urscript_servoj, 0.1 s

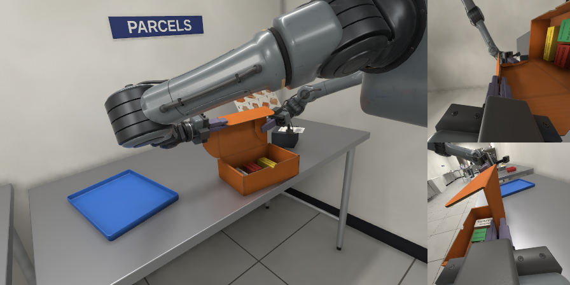R joints 69 17 -93 49 -29 60 44, 581 43 154, -20 95 -24, 98 19 -4, 8. L joints 51 64 -75 85 -8 63 -50, 522 241 232, 13 -99 -1, 28 5 -96, 7. Torso joints 448. Base. Camera -260 565 490, 88 -32 -36, -37 -92 -9
servoj([1.1970, 0.2929, -1.6285, 0.8589, -0.5018, 1.0420, 0.7629]) # right
rq_move(234) # right
servoj([0.8890, 1.1245, -1.3098, 1.4787, -0.1479, 1.0999, -0.8774]) # left
rq_move(235) # left
set_torso([0.448])
set_base([0.000, 0.000, 0.0000])

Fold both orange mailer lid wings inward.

servoj([1.1984, 0.2907, -1.6292, 0.8558, -0.5030, 1.0465, 0.7648]) # right
rq_move(255) # right
servoj([0.8564, 1.1359, -1.2526, 1.4732, -0.1885, 1.1353, -0.7230]) # left
rq_move(185) # left
set_base([0.000, 0.000, -0.0001])
